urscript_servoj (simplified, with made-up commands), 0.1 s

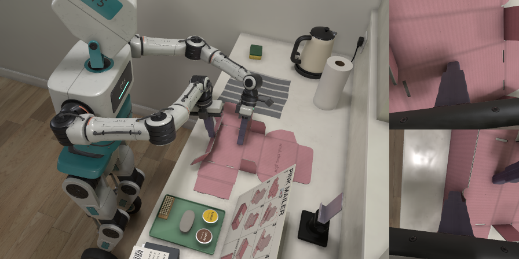R joints 102 0 -101 84 89 -78 -2, 477 71 63, 24 2 -97, 97 -8 24, 0. L joints 85 24 -89 56 110 -75 23, 598 101 16, -2 -43 -90, -8 -90 43, 0. Torso joints 387. Base. Camera 586 -985 1179, -12 68 -72, 98 21 4
right: servoj([1.7745, 0.0061, -1.7549, 1.4667, 1.5554, -1.3684, -0.0262])
right: rq_move(255)
left: servoj([1.4757, 0.4244, -1.5513, 0.9724, 1.9119, -1.3057, 0.3982])
left: rq_move(255)
set_torso([0.387])
set_base([0.000, 0.000, 0.0000])

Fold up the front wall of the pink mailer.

right: servoj([1.7738, 0.0060, -1.6998, 1.5041, 1.6556, -1.4544, 0.0016])
left: servoj([1.4567, 0.4085, -1.5595, 0.9508, 1.9105, -1.3052, 0.3846])
set_base([0.000, 0.000, 0.0001])
